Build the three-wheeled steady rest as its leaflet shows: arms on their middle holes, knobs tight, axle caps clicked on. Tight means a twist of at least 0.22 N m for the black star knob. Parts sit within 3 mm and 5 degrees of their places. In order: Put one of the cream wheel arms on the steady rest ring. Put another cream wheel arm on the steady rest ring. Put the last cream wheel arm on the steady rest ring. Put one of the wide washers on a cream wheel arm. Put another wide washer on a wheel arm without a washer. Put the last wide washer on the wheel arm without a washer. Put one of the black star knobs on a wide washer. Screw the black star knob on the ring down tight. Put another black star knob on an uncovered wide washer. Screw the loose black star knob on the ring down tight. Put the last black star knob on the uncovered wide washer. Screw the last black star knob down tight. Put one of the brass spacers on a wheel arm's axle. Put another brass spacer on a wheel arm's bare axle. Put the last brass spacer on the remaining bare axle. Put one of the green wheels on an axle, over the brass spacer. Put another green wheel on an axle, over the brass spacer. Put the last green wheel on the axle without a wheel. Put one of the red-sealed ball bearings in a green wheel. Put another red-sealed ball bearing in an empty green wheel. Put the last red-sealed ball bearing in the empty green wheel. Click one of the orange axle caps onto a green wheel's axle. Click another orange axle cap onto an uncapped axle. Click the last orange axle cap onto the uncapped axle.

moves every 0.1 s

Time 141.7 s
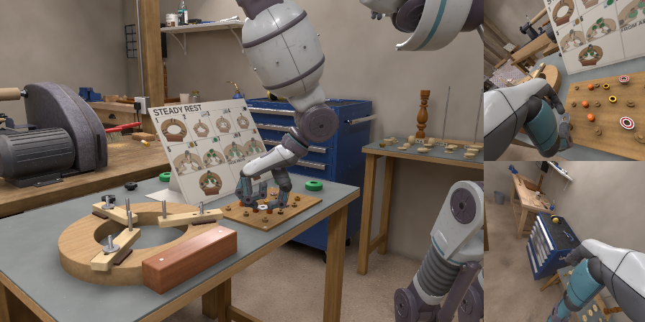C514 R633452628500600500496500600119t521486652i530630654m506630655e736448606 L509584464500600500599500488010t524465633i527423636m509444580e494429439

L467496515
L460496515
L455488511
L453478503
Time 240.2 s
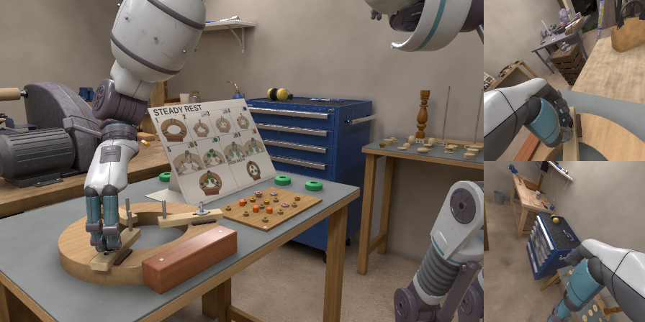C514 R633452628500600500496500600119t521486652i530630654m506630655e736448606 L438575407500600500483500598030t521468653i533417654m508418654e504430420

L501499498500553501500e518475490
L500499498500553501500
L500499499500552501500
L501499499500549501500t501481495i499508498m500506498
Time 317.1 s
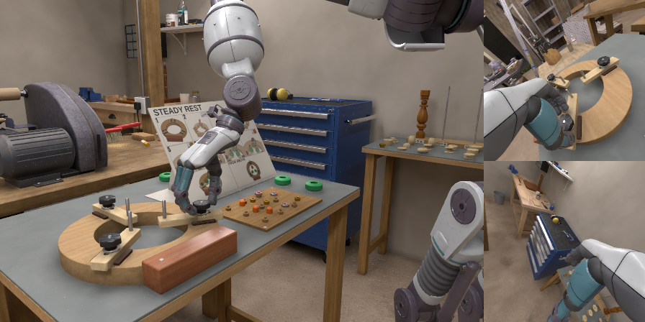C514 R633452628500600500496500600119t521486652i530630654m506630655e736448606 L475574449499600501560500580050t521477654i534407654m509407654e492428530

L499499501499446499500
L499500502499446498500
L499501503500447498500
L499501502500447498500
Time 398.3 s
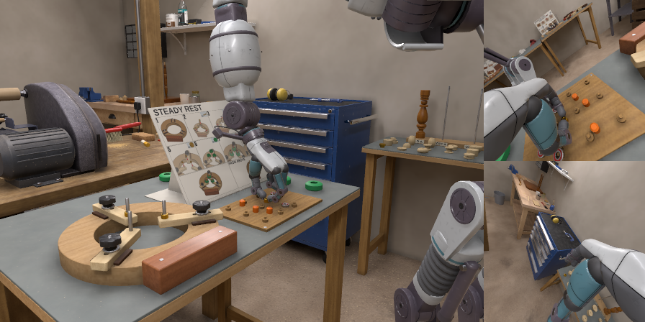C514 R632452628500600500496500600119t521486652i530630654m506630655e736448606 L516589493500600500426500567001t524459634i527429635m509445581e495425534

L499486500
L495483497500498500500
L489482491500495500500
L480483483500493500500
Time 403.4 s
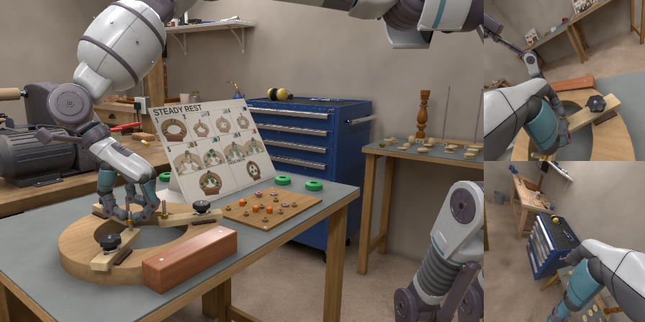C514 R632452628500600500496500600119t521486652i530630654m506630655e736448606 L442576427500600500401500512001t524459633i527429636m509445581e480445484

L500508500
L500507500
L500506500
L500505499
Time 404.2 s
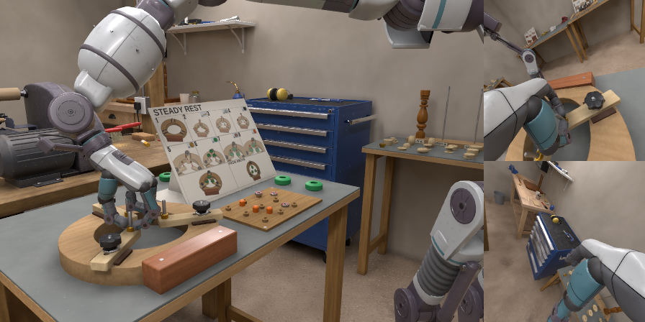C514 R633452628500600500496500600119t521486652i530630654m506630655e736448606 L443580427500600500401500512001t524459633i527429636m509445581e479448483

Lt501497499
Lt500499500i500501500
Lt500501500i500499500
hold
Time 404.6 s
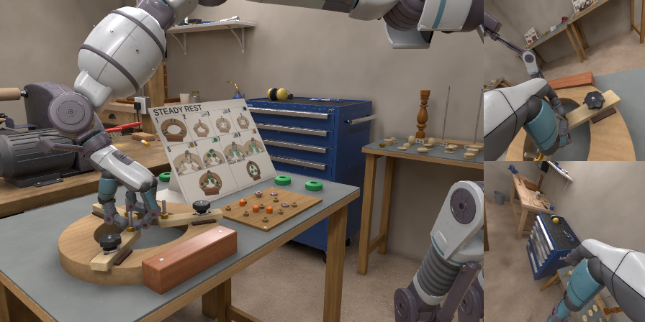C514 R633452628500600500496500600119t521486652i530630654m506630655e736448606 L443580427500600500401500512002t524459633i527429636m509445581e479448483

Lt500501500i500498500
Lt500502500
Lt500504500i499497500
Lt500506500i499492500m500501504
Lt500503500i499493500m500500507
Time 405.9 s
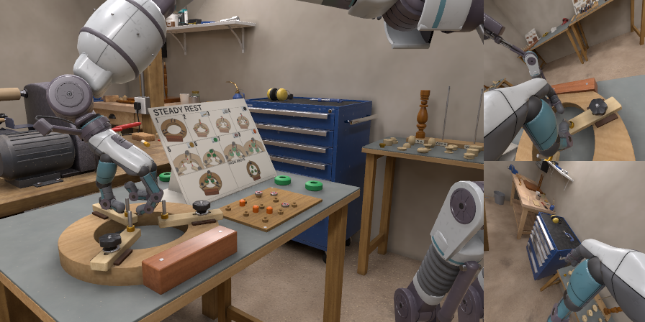C514 R633452628500600500496500600119t521486652i530630654m506630655e736448606 L443571427499600500401499512010t524463633i526420636m509446593e480442485

L500474499
L500481500
L500490500
hold
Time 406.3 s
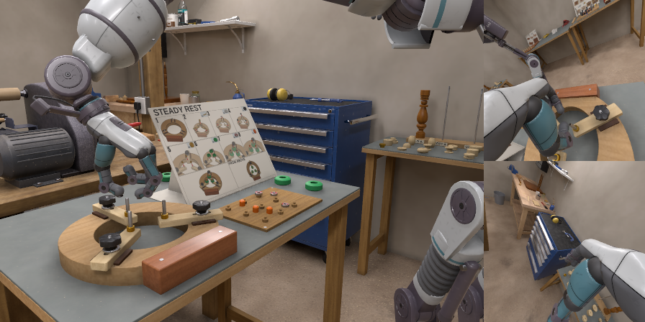C514 R633452628500600500496500600119t521486652i530630654m506630655e736448606 L443564427499600500401499512010t524463633i526420636m509446593e482436487

hold
hold
hold
Lt500503505i500495506m499500505
Lt500515515i500480517m498496525
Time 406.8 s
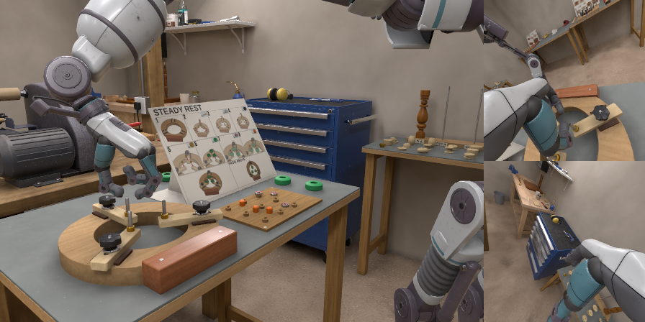C514 R633452628500600500496500600119t521486652i530630654m506630655e736448606 L443564427500600500401500512011t524464634i526419637m509446594e482436487

Lt500534520i504462519m498470551
Lt498543513i507459510m500441553
Lt499533505i504474501m502431535
Lt498519499i505491499m502452512
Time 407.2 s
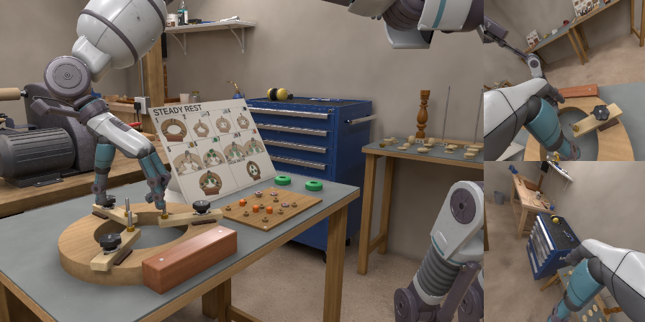C514 R633452628500600500496500600119t521486652i530630654m506630655e736448606 L443564427500600500401500512089t523501654i530378655m507406650e482436487

Li503495499m501476501
Lt499503499
hold
Lm500499500
Lt500493502i500502501m500502500
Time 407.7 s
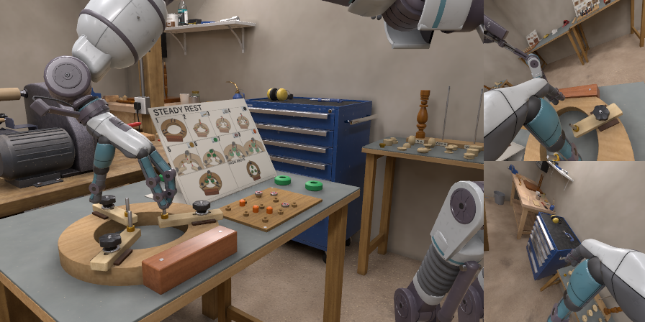C514 R633452628500600500496500600119t521486652i530630654m506630655e736448606 L443564427500600500401500512119t522514652i534370654m509370655e482436487

L501498502t500490501i500505501m500505500
L503496504t500487501i500508501m500509500
L507495509t499488500i500510500m500510500
L511496513t499489500i500510500m500511500
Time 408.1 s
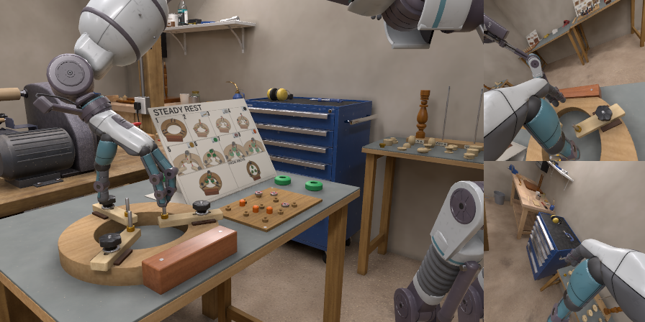C514 R632452628500600500496500600119t521486652i530630654m506630655e736448606 L443563428500600500401500512104t522502653i534377655m509377655e482433488

L516497519t500489500i500510500m500511500
L519499524t500494500i500510500m500511500
L525501529t500494500i500511500m500511500
L529502534500500499500i500499500m501500500
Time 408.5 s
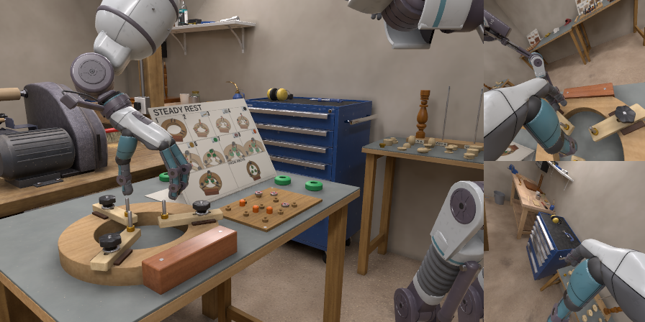C514 R633452628500600500496500600119t521486652i530630654m506630655e736448606 L452562438499600500401499512078t521490653i534392655m509392655e485425492

L533503538t500492500i500499500m501500500
L536505539t500499500i500502500m500502500
L538506539i500504500m500505500
L539505539t500502500i500504500
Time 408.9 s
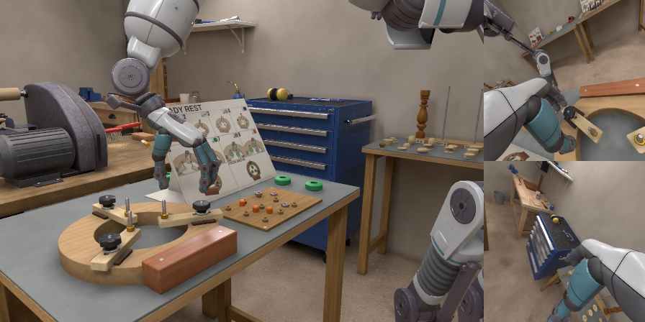C514 R633452628500600500496500600119t521486652i530630654m506630655e736448606 L467564454499600500401499513072t521487653i534394655m509394655e489415498

L539505538t500499500i500499500m500500499
L540505537t500494500i500501500m500501500e508487516
L541506537t500501500i500502500
L541505537t500499500i500502500m500502500
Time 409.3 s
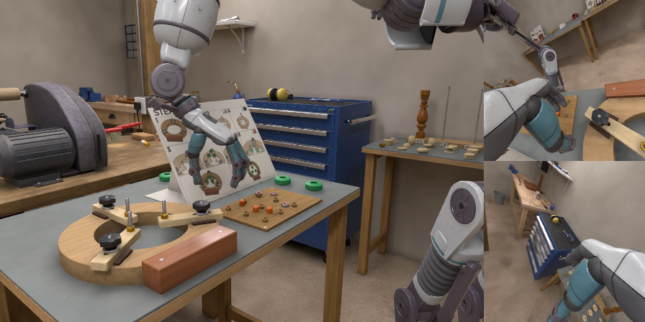C514 R633452628500600500496500600119t521486652i530630654m506630655e736448606 L484567470499600500401499513068t521484653i534395655m509396654e493409504

L541505536t500503500i500502500m500501500
L541505535
L542505535
L542504535
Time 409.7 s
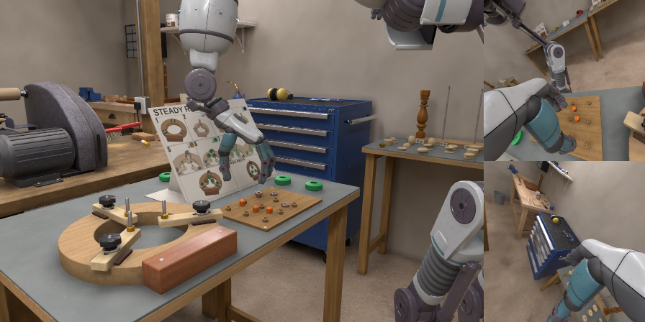C514 R633452628500600500496500600119t521486652i530630654m506630655e736448606 L500569483499600500401499513069t521486653i534397655m509397654e495405509

L542504535
L542504535
L542504536
L542503536
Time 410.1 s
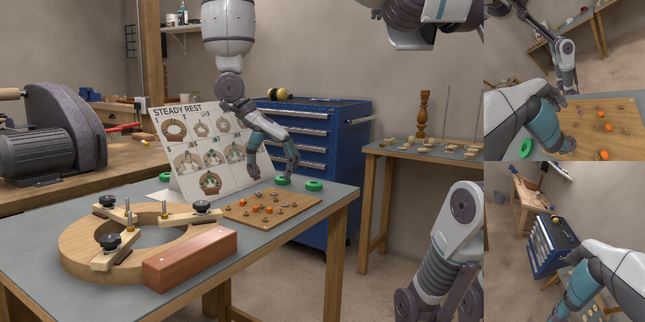C514 R633452628500600500496500600119t521486652i530630654m506630655e736448606 L520571500499600500401499513069t521487653i534397655m509397654e497404514

L541503536e504503520
L541503537e503505520
L541504537
L540504537
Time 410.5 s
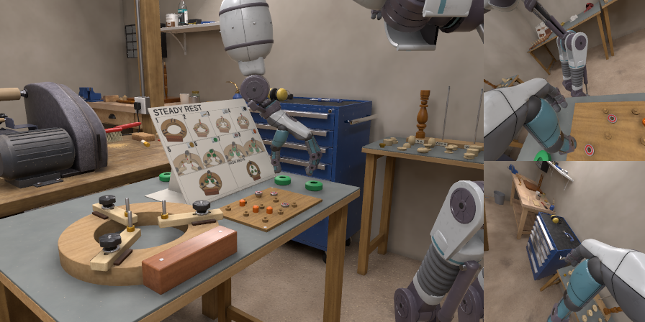C514 R633452628500600500496500600119t521486652i530630654m506630655e736448606 L538572515499600499401499513069t521487653i534397655m509397654e499406523

L536505534
L532507531
L525509525
L519510519
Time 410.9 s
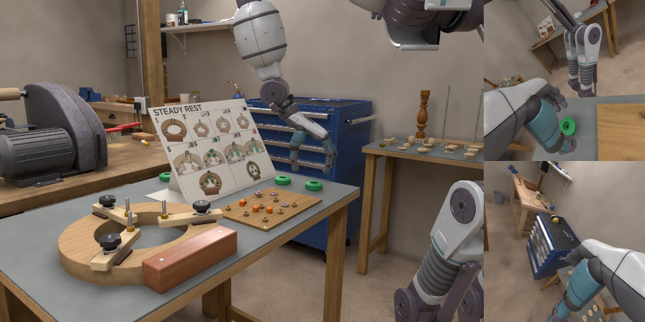C514 R633452628500600500496500600119t521486652i530630654m506630655e736448606 L551575527499600499401499513069t521487653i534397655m509397654e500412532

L511510512
L505510506
L502507502
L500504500
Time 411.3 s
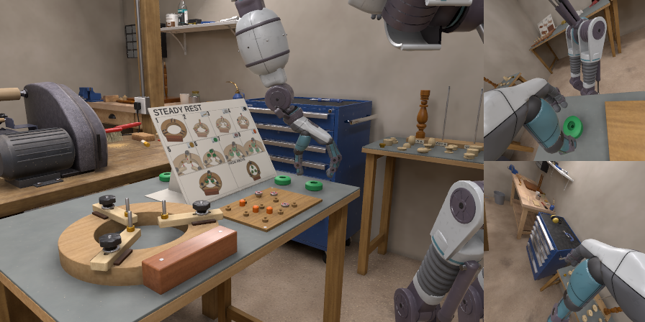C514 R632452628500600500496500600119t521486652i530630654m506630655e736448606 L555579531499600500401499512069t521487653i534397655m509397654e498417534

L500502500
hold
hold
hold
hold
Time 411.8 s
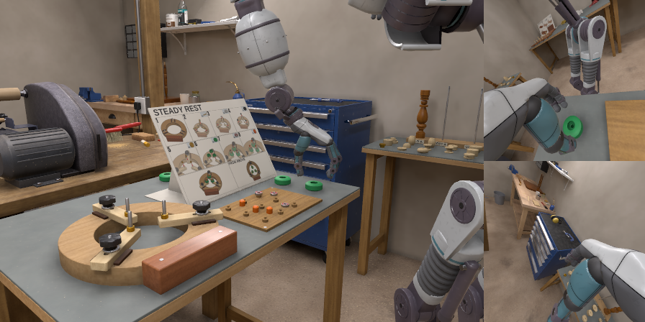C514 R633452628500600500496500600119t521486652i530630654m506630655e736448606 L555580531500600500401500512069t521487653i534397655m509397654e498417534

L499506499
L499511499
L498514499
L499513500
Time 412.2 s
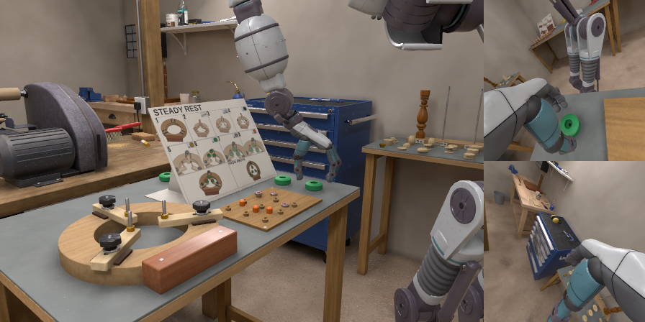C514 R633452628500600500496500600119t521486652i530630654m506630655e736448606 L555583531500600500401500512069t521487653i534397655m509397654e496421534

L500512500
L500510500
L500508500
L500505500
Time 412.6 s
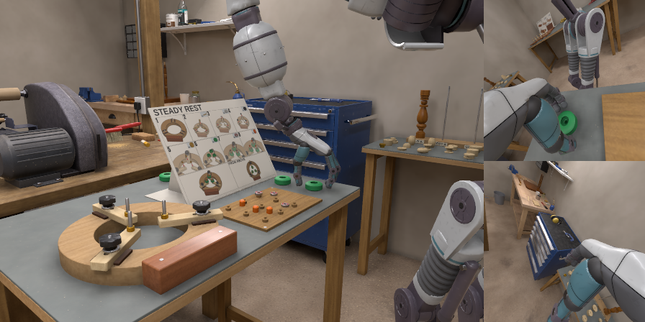C514 R633452628500600500496500600119t521486652i530630654m506630655e736448606 L555588531500600500401499512069t521487653i534397655m509397654e495426535

L500503500
L500502500
hold
hold
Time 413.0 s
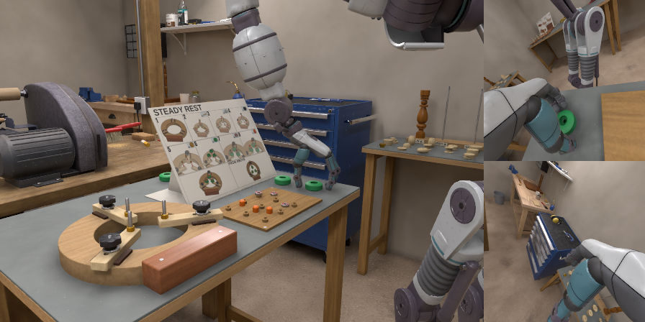C514 R633452628500600500496500600119t521486652i530630654m506630655e736448606 L555589531500600500401499512069t521487653i534397655m509397654e494427535

Lt500499500i500501500m500502500
Lt500495500i500505500m500505500
hold
Li500505500m500505500
Lt500496500i500505500m500505500
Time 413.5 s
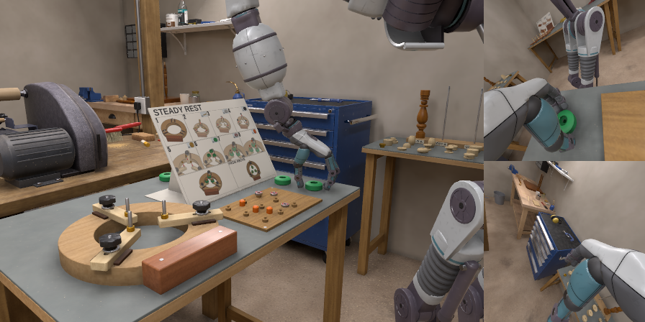C514 R633452628500600500496500600119t521486652i530630654m506630655e736448606 L555589531500600500401500512059t521482653i533402655m509403654e494427535

Lt500496500i500505500m500505500
Li500505500m500505500
Lt500496500i500506500m500505500
Lt500496500i500506500m500505500
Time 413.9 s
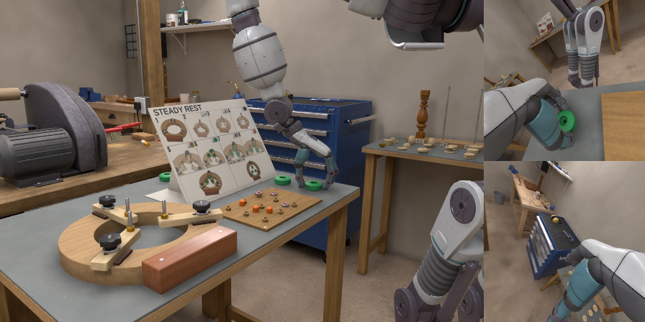C514 R633452628500600500496500600119t521486652i530630654m506630655e736448606 L555589531500600500401500512049t521479654i534409655m509408654e494427535

Lt500501500i500506500m500500501
Lt500497499i500502499m500501499
Lt501489499i500504499m500504499
Lt501481497i499506498m500508497
Lt502481497i499508498
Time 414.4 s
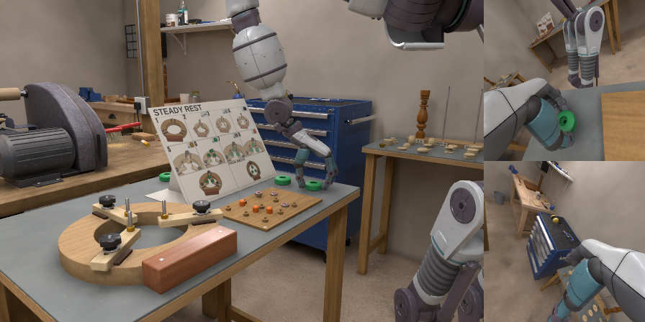C514 R633452628500600500496500600119t521486652i530630654m506630655e736448606 L555589531500600500401500512046t521477653i534410655m509409654e494427535

Lt501481497i499510498m500509498
hold
hold
L500498500t502482497m499509498
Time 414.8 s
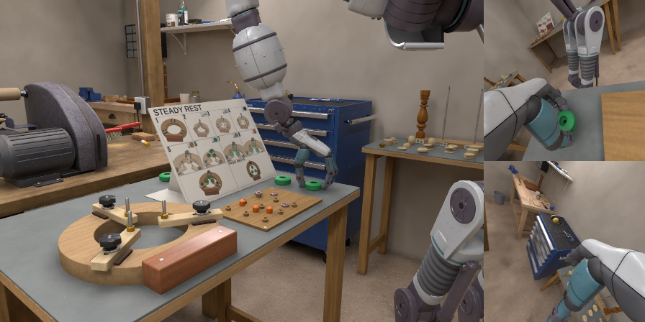C514 R633452628500600500496500600119t521486652i530630654m506630655e736448606 L555589531500600500401500512046t521477653i534411654m509410654e494427535

L500496500
L500494500
L500492500
L500488500
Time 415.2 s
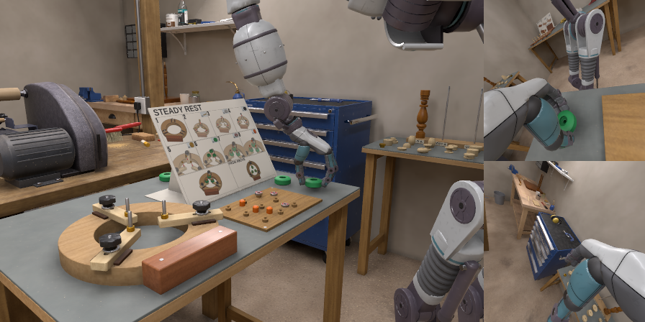C514 R633452628500600500496500600119t521486652i530630654m506630655e736448606 L554586531500600500401500512046t521477653i534411654m509410654e495425534

L499485499
L493485493
L485486486
L476489479
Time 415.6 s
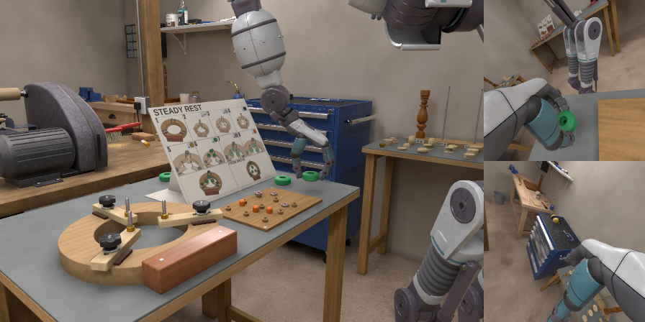C514 R633452628500600500496500600119t521486652i530630654m506630655e736448606 L550580527500600501401500512046t521477653i534411654m509410654e496417531

L470493473
L465495467
L461494464499500500500e500488483
L459493463
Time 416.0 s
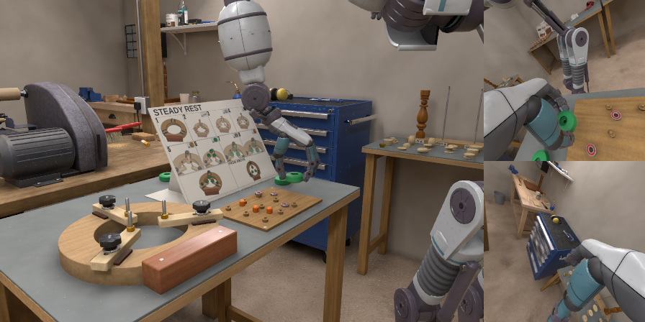C514 R632452628500600500496500600119t521486652i530630654m506630655e736448606 L535577513500600501401500512046t521477653i534411654m509410654e495412521

L460493463
L460493463499501501500
L460491463499503501500
L460490463499504501500
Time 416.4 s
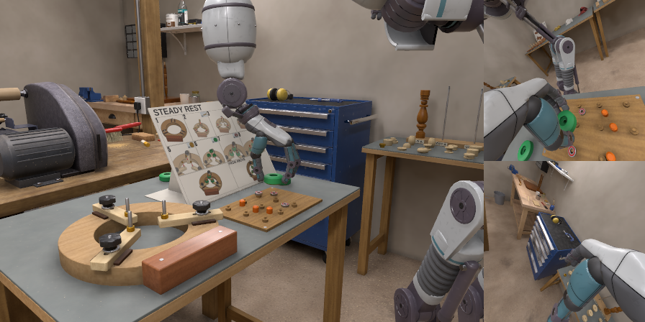C514 R633452628500600500496500600119t521486652i530630654m506630655e736448606 L518573498500600501401500515046t521477653i534411654m509410654e495408514

L460489463499504501500
L461489463499504501500e501497494
L461488464500505500500e501497496
L461488464500506500500
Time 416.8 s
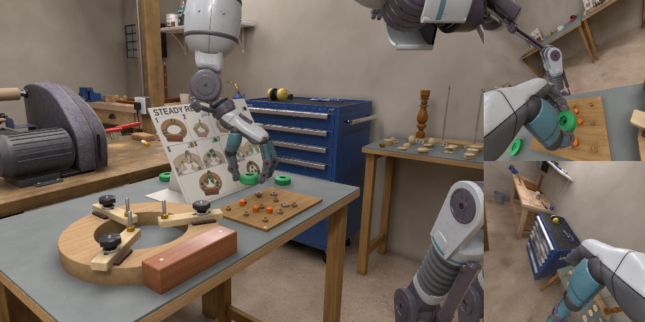C514 R633452628500600500496500600119t521486652i530630654m506630655e736448606 L501568482501600501402500521046t521477653i534411654m509410654e496406511

L461488463499506501500
L461489463499506501500
L461489464499506501500
L461489464499506501500
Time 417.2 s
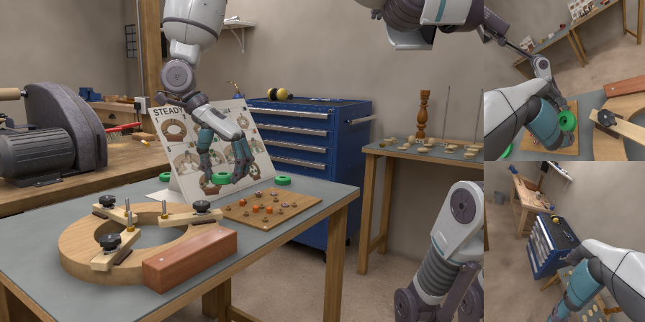C514 R633452628500600500496500600119t521486652i530630654m506630655e736448606 L485563467500600500404500530046t521477653i534411654m509410654e495406507

L460489465499506501500
L460491465500507500500
L460493465500507500500
L462495467499507501500t503481496
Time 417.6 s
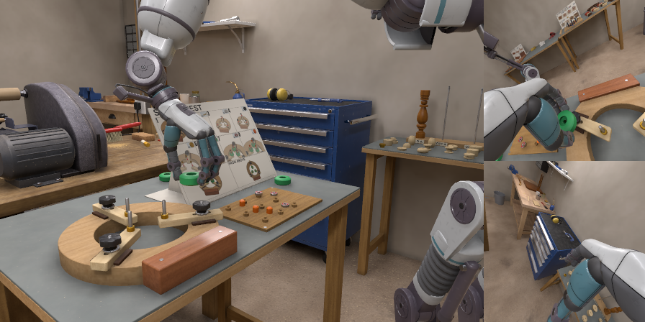C514 R633452628500600500496500600119t521486652i530630654m506630655e736448606 L470560454501600501407501538046t521477653i534411654m509410654e492410502

L466498471499506501500
L473502477500505501500
L479506482500504501500
L487507489
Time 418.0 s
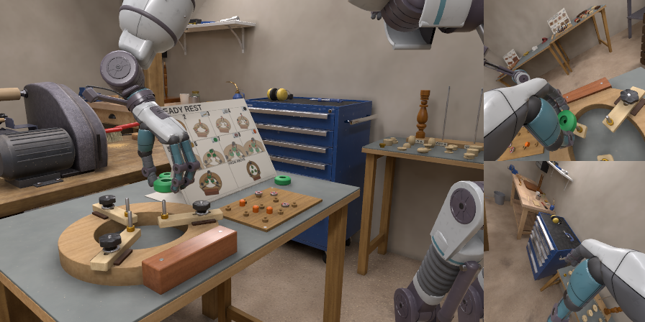C514 R633452628500600500496500600119t521486652i530630654m506630655e736448606 L457561443501600500411500545046t522476653i534411654m509410654e489416498

L493508494499501501500
L497506498
L499503499
L500501500
hold
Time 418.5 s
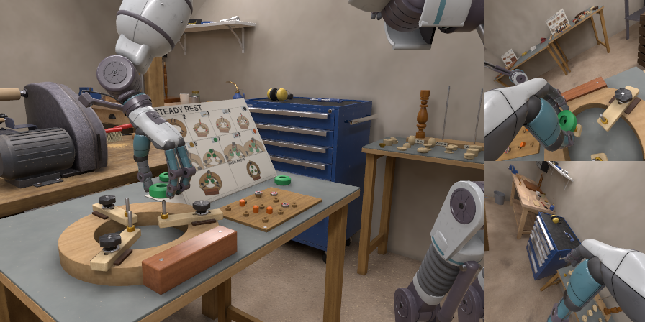C514 R633452628500600500496500600119t521486652i530630654m506630655e736448606 L455563442500600500411500545046t522476653i534411654m509410654e487419497

hold
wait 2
L501503500
L502505501
L502505501
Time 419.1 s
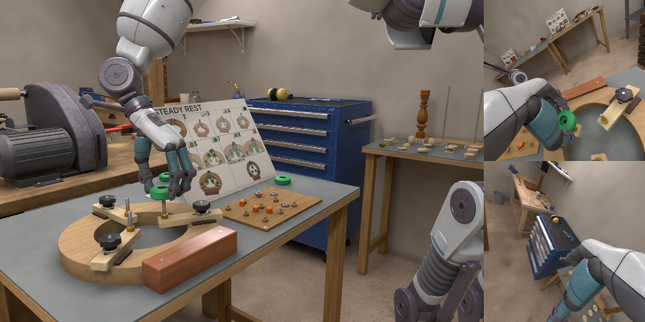C514 R633452628500600500496500600119t521486652i530630654m506630655e736448606 L456564442500600500411500545046t522476653i534411654m509410654e487419497

L500504501
L500504500
L500503500
L500503500t501482497i498510498m500509497
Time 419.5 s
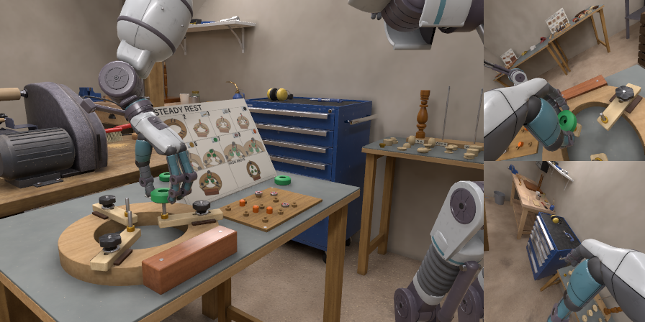C514 R632452628500600500496500600119t521486652i530630654m506630655e736448606 L456566442500600500411500545046t522476653i534411654m509410654e487421497

hold
L500502500
hold
hold
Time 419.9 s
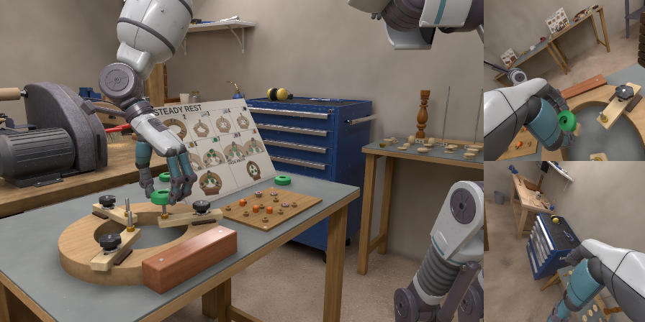C514 R633452628500600500496500600119t521486652i530630654m506630655e736448606 L456567442500600500411500545046t522477653i533411654m509410654e486421497

L500500500
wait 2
L500504500
L500508500
L500510500
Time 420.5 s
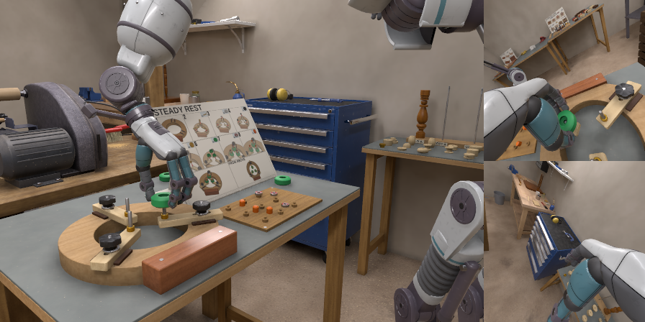C514 R633452628500600500496500600119t521486652i530630654m506630655e736448606 L456569442500600500411500545046t522477653i533411654m509410654e486423496

L500509500
L500508500
L500506500
L500505500
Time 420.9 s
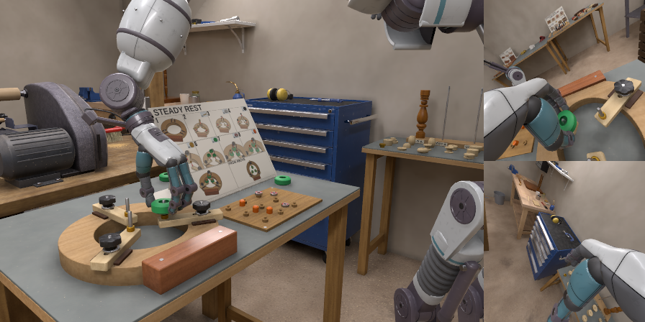C514 R633452628500600500496500600119t521486652i530630654m506630655e736448606 L456572442500600500411500545046t522477653i533411654m509410654e485425495

L500505500
L500504500
L500502500
L500501500
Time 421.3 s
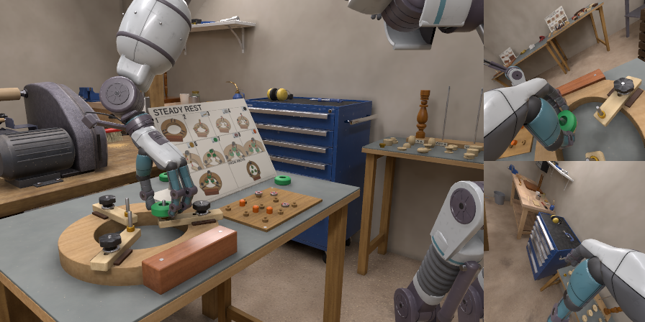C514 R632452628500600500496500600119t521486652i530630654m506630655e736448606 L456574442500600500411500545046t522477653i533411654m509410654e484426495

hold
Lt500482497
hold
Lt500486498i499507499m500506498
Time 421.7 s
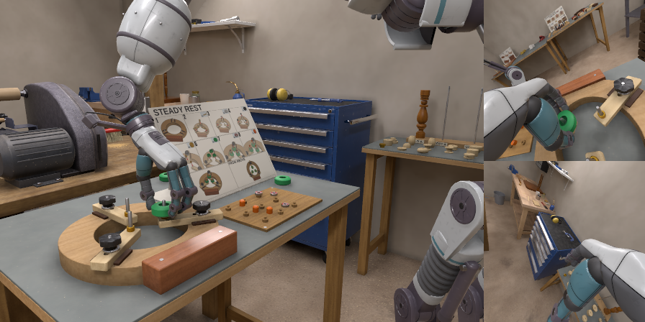C514 R633452628500600500496500600119t521486652i530630654m506630655e736448606 L456574442500600500411500545046t521477653i533411654m509410654e484427495

Lt501495500i500502500m500502500
Lt501500500i500499500m500499500
Lt501501500
Li500499500m500499500
Lt500501500i500499500m500499500
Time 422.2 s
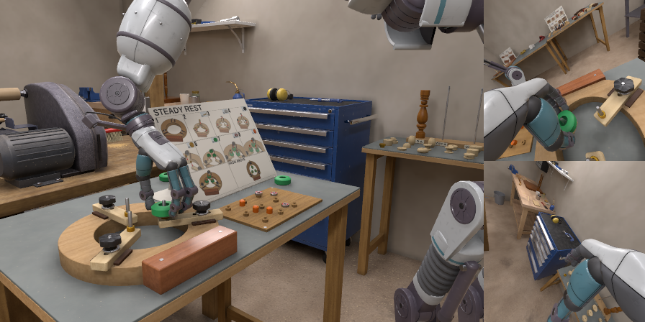C514 R633452628500600500496500600119t521486652i530630654m506630655e736448606 L456574442500600500411500545050t522479653i534409655m509408654e484426495

Lt500502500i500497500m500497500
Lt500506500i500492500m500493500
Lt500504500i500494500
Lt500502500m500496500
L500499500t500499500
